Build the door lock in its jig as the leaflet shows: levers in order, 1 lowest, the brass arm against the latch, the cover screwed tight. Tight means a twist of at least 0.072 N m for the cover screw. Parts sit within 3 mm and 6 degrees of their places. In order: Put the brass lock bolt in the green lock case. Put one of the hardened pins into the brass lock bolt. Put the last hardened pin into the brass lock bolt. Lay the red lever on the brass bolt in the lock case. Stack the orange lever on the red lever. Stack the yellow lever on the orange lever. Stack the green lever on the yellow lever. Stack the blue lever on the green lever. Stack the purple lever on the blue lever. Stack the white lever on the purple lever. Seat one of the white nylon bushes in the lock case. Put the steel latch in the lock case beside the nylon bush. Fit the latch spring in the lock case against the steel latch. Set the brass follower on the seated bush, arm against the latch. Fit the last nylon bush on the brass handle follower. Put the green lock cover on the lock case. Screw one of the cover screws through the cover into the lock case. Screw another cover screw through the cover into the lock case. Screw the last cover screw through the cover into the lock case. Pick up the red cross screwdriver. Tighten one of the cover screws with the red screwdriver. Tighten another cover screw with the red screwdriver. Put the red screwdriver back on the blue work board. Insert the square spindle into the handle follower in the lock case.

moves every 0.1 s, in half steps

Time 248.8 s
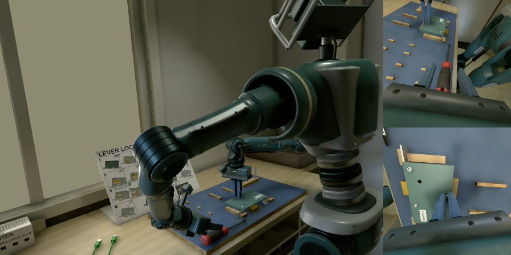C511 R539626520501600500417501556007e610577543 L512618457566549557565500424050e486535377

R498502500500520502500
R498502501500520502500
R498502501500520500500
R498502501500520500500
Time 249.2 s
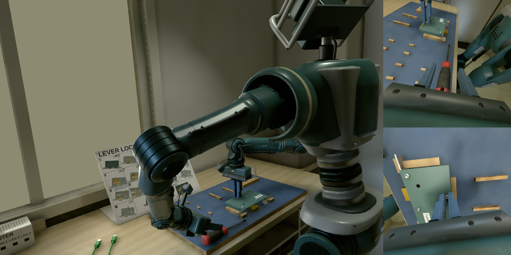C511 R539626520501600500427501568008e610578541 L512618457566549557565500424050e486535377

R498502501502518500500
R500502502502518500500
R500502502500520500500
R500502502500520502500
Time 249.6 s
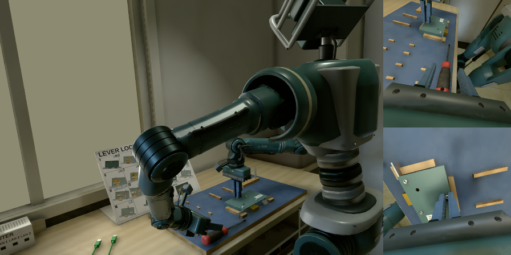C511 R539626520501600500437501577008e610579540 L512618457566549557565500424050e486535377

R498502501500520502500
R498502501500518500500
hold
R498502501502504500500
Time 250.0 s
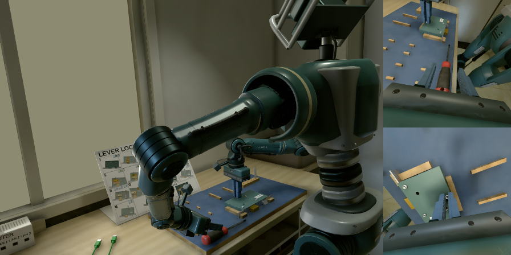C511 R539626520501600500446501584007e611580539 L512618457566549557565500424050e486535377

hold
hold
L502518500
L502536500
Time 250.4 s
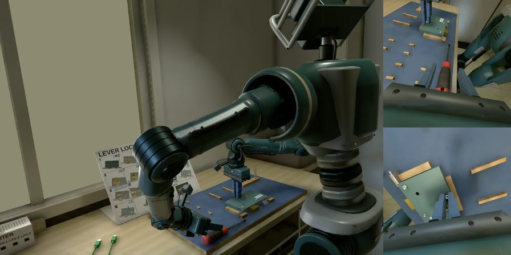C511 R539626520501600500447500585007e611580539 L512618457566549557565500424050e486536377

L503544503500502498500
L505542503
L509532506
L510520509
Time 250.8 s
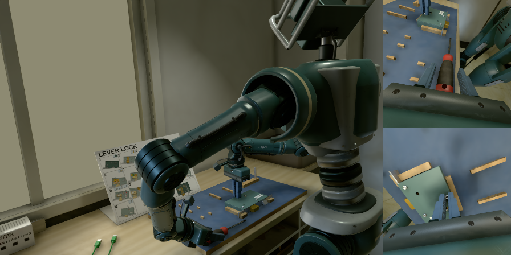C511 R539626520501600500447500585007e611580539 L514628458567548557565499424050e486543381

hold
L501504502
hold
R498502501500500500510 L500500500502500500460
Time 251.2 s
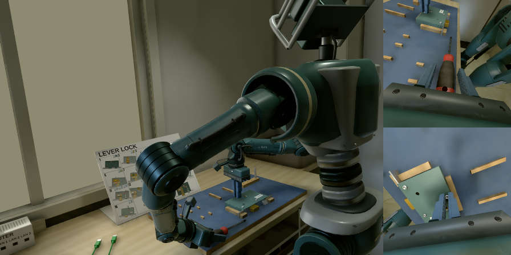C511 R539626520501600500447500585007e611580539 L515629459567548557565500424049e486544381

R498502501500500500508 L500500500502500500460
R500502500 L500500500500500500460
R500500500500498502500 L500500500500500500464
hold
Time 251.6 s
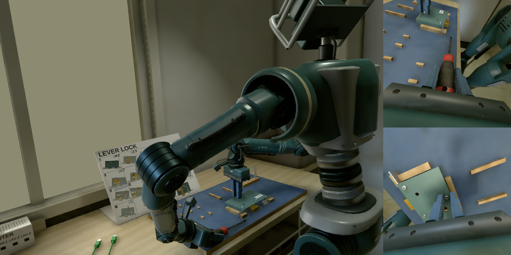C511 R539626520500600500446500584015e611580539 L515629459567548557565500424033e486544381

hold
hold
hold
R500476500 L500476500
R500450500 L500452500496500499500
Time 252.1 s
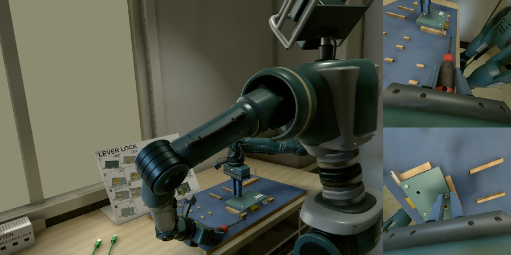C511 R539622520500600500446500584015e611580539 L514626459567548557565500424033e486543381

R501434502 L502442500487496495500
R506436508 L508446500474490489500
R518452533500498498500 L512452501454480484500
R531476557500494498500 L516458504441474481500
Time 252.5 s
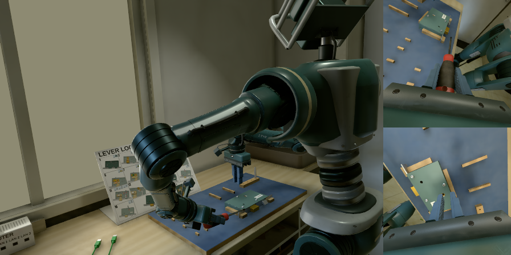C511 R542611525501600500445500584015e610577543 L516615459566556550571476434033e486534377

R540490572500494500500 L520458509437470480500
R541498574500492500500 L524458512436468482500
R541500576500492500500 L523456514440466483500
R541502576500492500500 L524454518442466485500
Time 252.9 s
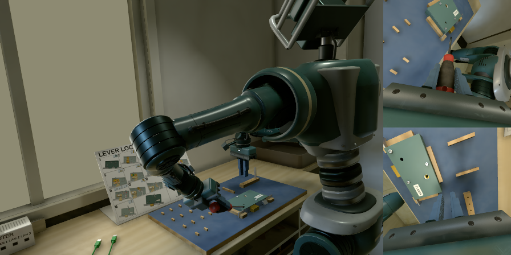C511 R550610540500600500441500580015e621574550 L521606461563568537578445470033e486530376

R541502574500494500500 L525454523441464489500
R541502574500494498500 L528454530440462493500
R543502575500492498500 L528456536442460494500
R543502577500492500500 L529456540443458496500e471522567
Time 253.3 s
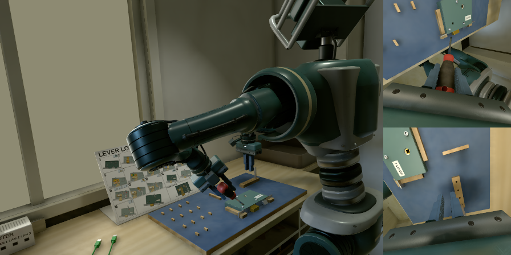C511 R559610556500600500436500577015e631569556 L527597468558578522577438517033e482533383

R542502579500492500500 L533458548442454500500e465520588
R544502581500492500500e540482512 L536460554439452503500
R538504569500494500500 L538464563436446507500
R531510551500496500500 L537468573437442511500
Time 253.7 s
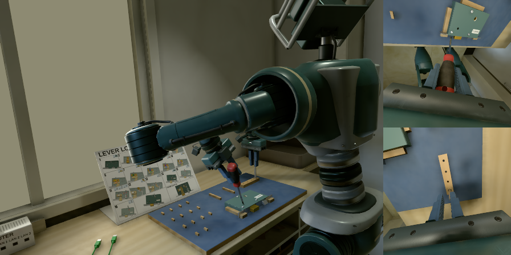C511 R568611572500600500433500574015e640565559 L534588480549587505563461567033e475537406

R517510529 L540474580439440514500
R507506512 L538484580442442516500
L530500561457454516500
L517514537475472510500
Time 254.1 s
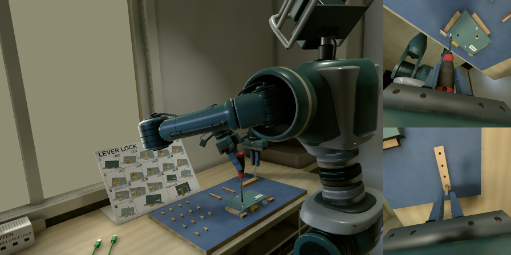C511 R569612575500600500432500574015e642565559 L541586495540591489536496593033e475538437

R499498498 L508516517488486505500
hold
L500502500500498500500
hold
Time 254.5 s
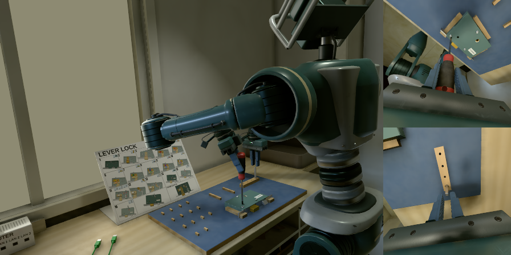C511 R569612574500600500432500574015e642565559 L541588496540591487531499595033e477538441

hold
L500502498
L501504496
L499506496
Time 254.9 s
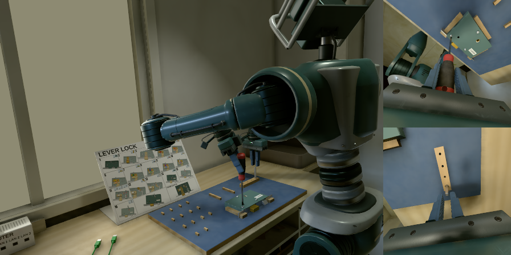C511 R569612574500600500432500574015e642565559 L541589495540591488531499595033e476539441

L499508498
L500508498500514500500
L500508498500530500500
L500506498500538500500
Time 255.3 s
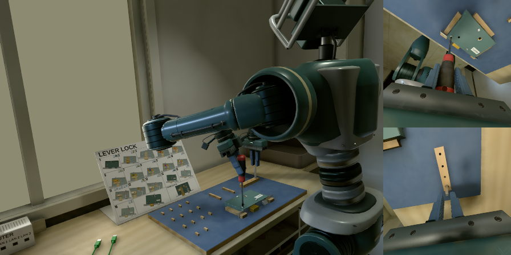C511 R569612574500600500432500574015e642565559 L541590495538591482545499590033e477539442

L499508498500540500500
L499508498500540500500
L497508497500540500500
L497508497500540500500
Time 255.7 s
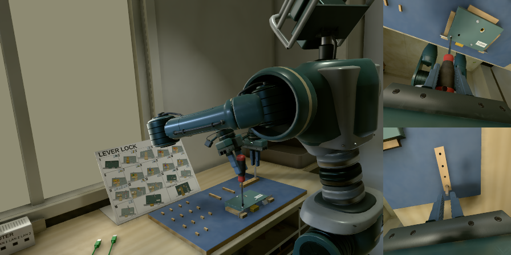C511 R569612574500600500432500574015e642565559 L541590495532591473566499575033e479539449

L499506498500540500500
L499506498500540500500
L499506498500540500500
L499506498500540500500
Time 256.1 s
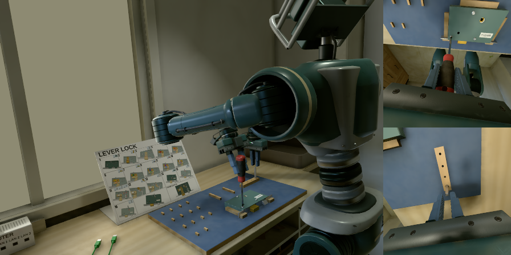C511 R569612574500600500432500574015e642565559 L541590495522591464587499550033e482538455

L499506498500540500500
L496506499500540500500
L496506499500542500500
L496506499500542500500
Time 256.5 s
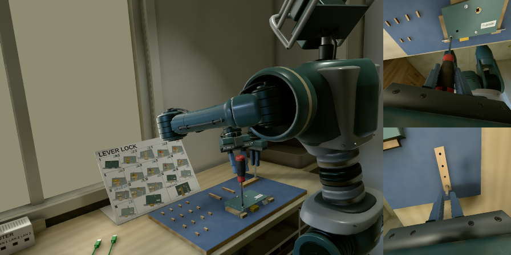C511 R569612574500600500432500574015e642565559 L540590495510591460597499523033e485537460

L499506498500542500500
L499508498500534500500
L500500500500496500500
hold
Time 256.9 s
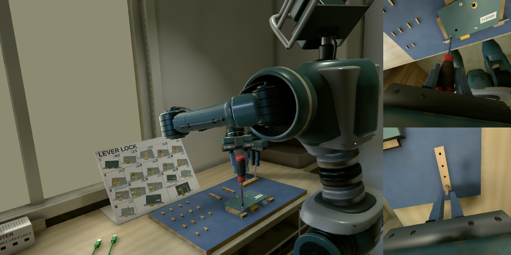C511 R569612574500600500432500574015e642565559 L540590495506591459599499513033e486537462

hold
hold
hold
L501488502500490500500e493482496
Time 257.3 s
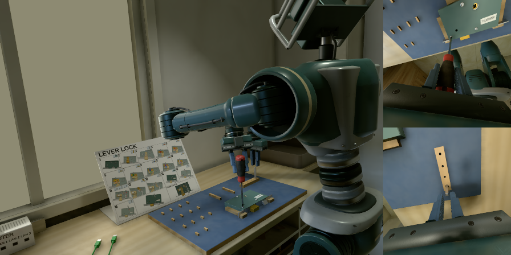C511 R569612574500600500432500574015e642565559 L540590495507591459599499514033e486537462

L505478503500476500500e492468498
L516482512500458500500e493476496
L529492524498442500500
L541498535498426500500
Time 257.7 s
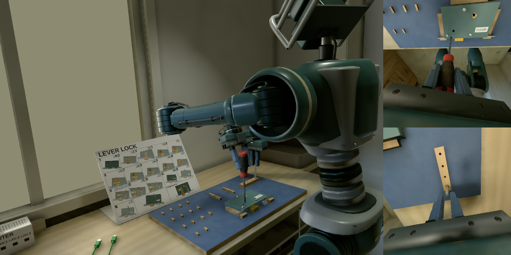C511 R569612574500600500432500574015e642565559 L544587498521591463588499548033e485533461

L549500541498416500500
L551500544498414501500
L547500543500418502500
L537504534500436500500
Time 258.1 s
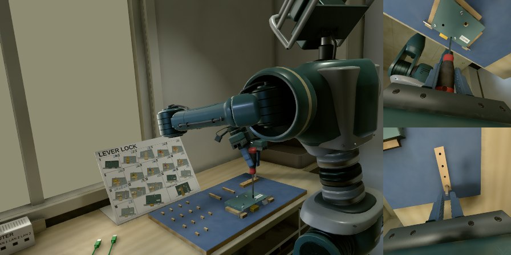C511 R569612574500600500432500574015e642565559 L555587507537591481545500589033e485535461

L525508523500456500500
L512506511500478500500
L505502503500492500500
hold
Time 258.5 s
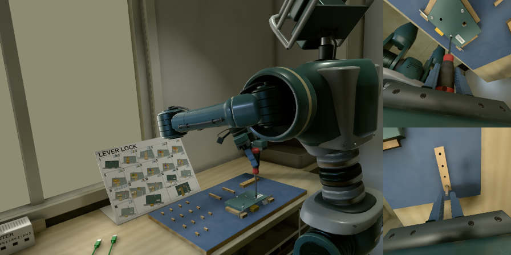C511 R569612574500600500432500574015e642565559 L557589510540591487531500595033e485536461

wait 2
L500502498
L500506498
L500508498
L500508500500502500500
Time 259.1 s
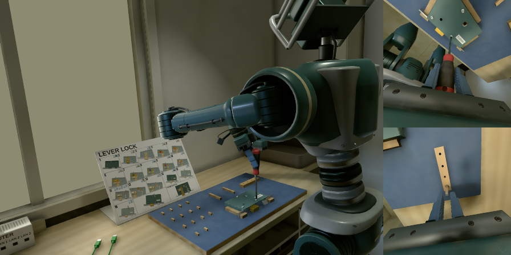C511 R569612574500600500432500574015e642565559 L557590509540591486532500595033e485537461

L498508500500516500500
L499508498500532500500
L499510498500540502500
L499510498500540502500
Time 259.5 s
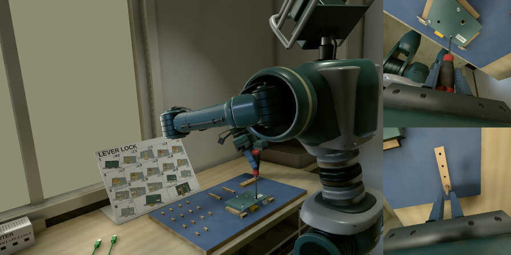C511 R569612574500600500432500574015e642565559 L557590509537591479549500587033e487537464

L499508498500540500500
L499508498500542500500
L499508498500542500500
L499508496500540500500
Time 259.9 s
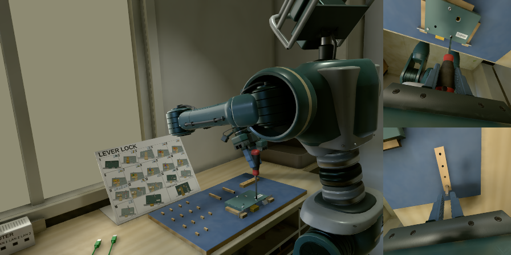C511 R569612574500600500432500574015e642565559 L557590509529591469572500569033e491536470

L497508495502540500500
L497508497500540500500
L496506499500540500500
L499506498500540502500
